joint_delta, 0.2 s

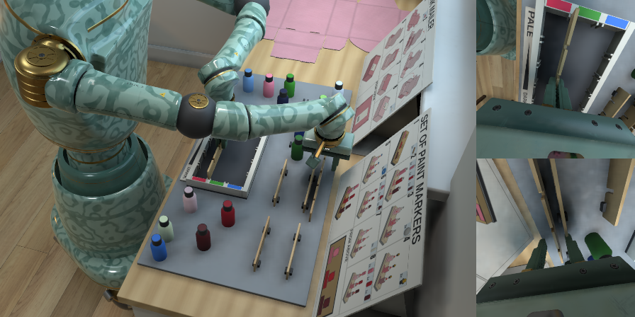R joints 95 1 -87 32 120 -91 -32, 678 -47 33, 0 20 -98, -100 1 0, 36. L joints 94 1 -91 96 115 -111 41, 421 -70 60, -1 2 -100, 100 0 -1, 3. Torso joints 197. Base. Camera 718 -927 983, -19 65 -74, 96 28 -1

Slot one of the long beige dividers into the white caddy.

R499501500501499501499500 L494502503500491504491497 B500500500
